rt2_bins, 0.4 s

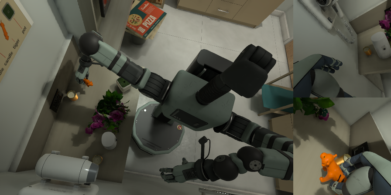R 107 -589 93, 3 -2 -100, 100 -8 3, 17, tips 13 25 104, 18 55 105, 3 54 105, -10 53 102. L 338 -2 357, -11 -13 -99, -77 64 0, 81, tips 13 10 103, 18 -89 104, 3 -89 105, -11 -90 102. Base. Camera 391 -196 1007, -37 -2 -93, -42 90 14

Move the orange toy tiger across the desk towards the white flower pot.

0 111 122 93 128 126 122 212 128 127 127 128 128 128 128 128 128 128 128 128 128 128 128 128 128 128 0 128 128 128 128 128 128 128 128 128 128 128 128 128 128 128
